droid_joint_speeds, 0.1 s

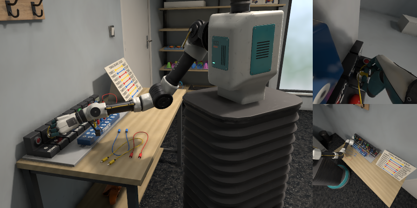R joints 22 24 66 39 -15 -89, 637 -480 801, 66 -63 -42, 71 70 7, 1, tips 18 35 106, 19 56 108, 6 45 62, -10 43 56, -22 42 51. Torso joints 336. Base. Camera 641 673 1307, -40 -85 -34, -90 43 -3

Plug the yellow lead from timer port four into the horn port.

[0.01, 0.00, -0.03, 0.13, 0.05, -0.10, 1.00, 0.000, 0.000, 0.000, 0.000, 0.000, 0.000, 0.000, 0.000, 0.000, 0.000, 0.000, 0.000, 0.000, 0.000, 0.000, 0.000, 0.000, 0.000, 0.00]
